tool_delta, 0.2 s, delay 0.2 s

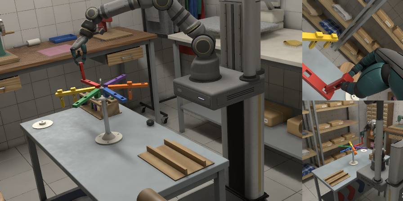R -355 459 1777, 3 100 -5, -83 -1 -56, 3, tips 12 30 104, 13 54 105, 5 38 53. Base. Camera 775, -3 35 94, 100 9 0

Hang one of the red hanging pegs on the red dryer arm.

R499500508500500500497t501510496i501490497m500500500 B500500500
